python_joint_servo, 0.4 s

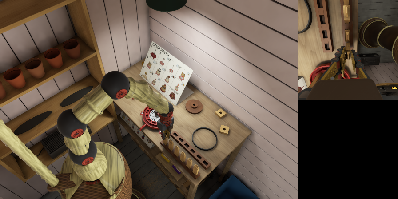R joints 64 5 50 97 -1 29 82, 232 -415 119, -1 1 -100, -57 82 1, 15. Torso joints 435. Base. Camera -498 -314 1442, 61 -2 -79, -9 -99 -5
arm.servo_j([1.116, 0.080, 0.871, 1.687, -0.013, 0.511, 1.427])
arm.gripper.move(0.015)
torso.move(0.435)
base.move(0.000, 0.000, 0.000)

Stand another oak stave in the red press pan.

arm.servo_j([1.117, 0.065, 0.862, 1.695, -0.012, 0.524, 1.425])
arm.gripper.move(0.000)
